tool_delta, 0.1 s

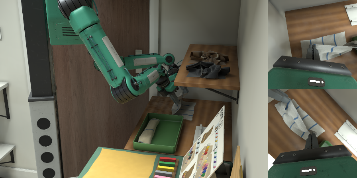R 218 737 1766, 53 83 15, 61 -25 -76, 2. L 290 740 1920, 49 82 -27, -58 7 -81, 2. Base. Camera 1629, 0 35 94, 100 1 0

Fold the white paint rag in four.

R501506506498501498498 L503497505502502497499 B500500500
